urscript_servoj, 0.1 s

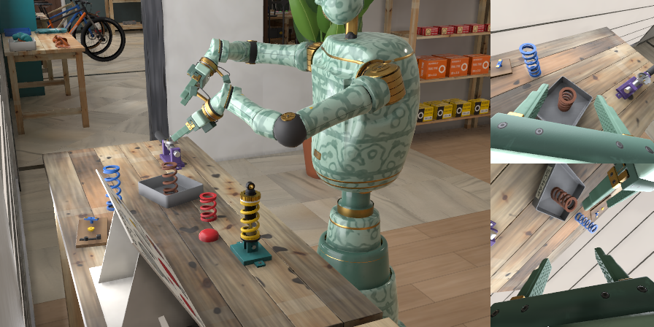R joints 91 57 -78 115 85 -73 101, 556 -202 300, 65 28 -70, 12 88 47, 75. L joints 76 15 -76 92 55 -70 -115, 589 -62 219, 65 -44 -62, -56 -83 -1, 79. Torso joints 386. Base. Camera 828 1716 745, -23 -91 -33, -97 25 -1
servoj([1.5940, 0.9897, -1.3621, 2.0089, 1.4820, -1.2779, 1.7661]) # right
rq_move(80) # right
servoj([1.3195, 0.2646, -1.3262, 1.6131, 0.9672, -1.2272, -2.0017]) # left
rq_move(71) # left
set_torso([0.386])
set_base([0.000, 0.000, 0.0000])

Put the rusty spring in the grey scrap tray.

halt
